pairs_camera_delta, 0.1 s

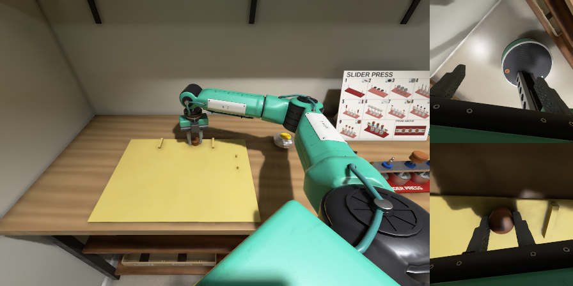R -85 -12 777, -2 74 67, 98 -13 17, 36. L -460 196 92, 0 75 66, 80 -40 46, 110. Base. Head -37 42. Camera 537, 0 -75 -67

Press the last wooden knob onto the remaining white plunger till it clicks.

R: position x=+2 y=-7 z=-7 grip=-11 | L: position x=+0 y=+0 z=+0 rotation rx=+0.0 ry=+0.0 rz=+0.1 | base forward=+0 left=+0 turn_left=+0.0 | head pan=+0.2 tilt=+0.0
